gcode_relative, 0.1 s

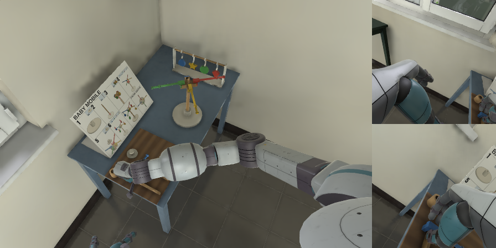R 759 46 50, 2 -14 -99, 97 23 -1, 23, tips 21 36 153, 34 80 154, 9 80 154. L 547 263 223, 43 -54 -72, -63 -75 19, 119, tips 21 14 152, 30 -130 154, 6 -130 154. Base. Camera 248 224 1251, 36 -41 -84, -73 -68 2

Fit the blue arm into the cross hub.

G4 P0
